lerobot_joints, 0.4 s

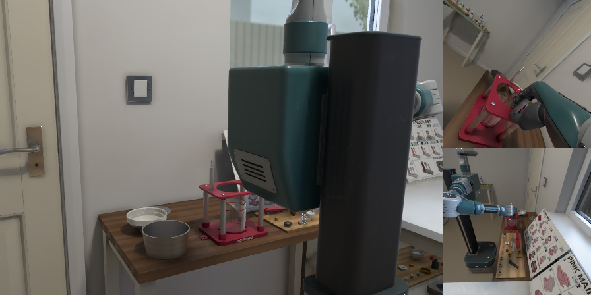R joints 97 78 -115 109 150 -45 -86, 441 -183 163, 8 38 -92, 16 91 39, 2, tips 15 38 124, 23 55 125, 6 54 125, -10 43 56, -22 41 51. Torso joints 678. Base. Camera -461 449 445, 86 -49 -18, -49 -87 2
{"j1.pos": 97.4, "j2.pos": 77.7, "j3.pos": -115.1, "j4.pos": 108.9, "j5.pos": 149.7, "j6.pos": -45.1, "j7.pos": -85.6, "grip.pos": 2, "thumb_x.pos": 14.7, "thumb_y.pos": 37.6, "thumb_z.pos": 124.3, "index_x.pos": 23.4, "index_y.pos": 55.3, "index_z.pos": 125.3, "middle_x.pos": 5.6, "middle_y.pos": 53.7, "middle_z.pos": 125.1, "ring_x.pos": -9.8, "ring_y.pos": 42.9, "ring_z.pos": 55.6, "little_x.pos": -21.6, "little_y.pos": 41.3, "little_z.pos": 50.9, "t1.pos": 677.7, "forward.pos": 0.0, "left.pos": 0.0, "turn_left.pos": 0.0}

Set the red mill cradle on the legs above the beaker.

{"j1.pos": 97.1, "j2.pos": 77.5, "j3.pos": -115.3, "j4.pos": 109.0, "j5.pos": 149.2, "j6.pos": -44.7, "j7.pos": -85.5, "grip.pos": 0, "thumb_x.pos": 16.2, "thumb_y.pos": 50.7, "thumb_z.pos": 120.2, "index_x.pos": 21.7, "index_y.pos": 46.0, "index_z.pos": 121.6, "middle_x.pos": 5.5, "middle_y.pos": 47.1, "middle_z.pos": 121.6, "ring_x.pos": -9.9, "ring_y.pos": 43.2, "ring_z.pos": 55.2, "little_x.pos": -21.2, "little_y.pos": 41.3, "little_z.pos": 50.9, "t1.pos": 677.8, "forward.pos": 0.1, "left.pos": -0.1, "turn_left.pos": 0.0}
